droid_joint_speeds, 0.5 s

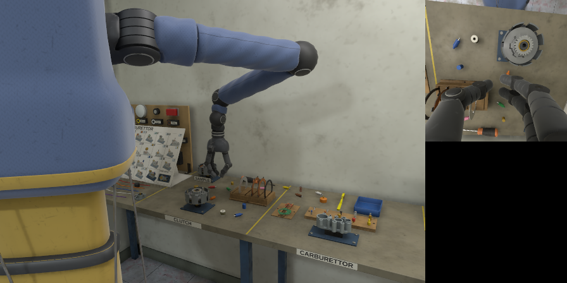R joints 68 76 -94 117 -68 -16 73, 537 -496 156, 2 2 -100, 58 81 3, 12, tips 0 -18 177, 15 17 178, -15 16 178. Torso joints 929. Base. Camera -862 -371 632, 97 -7 -22, -8 -100 -4

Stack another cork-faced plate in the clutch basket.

[-0.02, 0.19, 0.09, -0.30, 0.03, 0.21, -0.46, 0.92, 0.000, 0.000, 0.000, 0.000, 0.000, 0.000, 0.000, 0.000, 0.000, 0.000, 0.000, 0.000, 0.002]
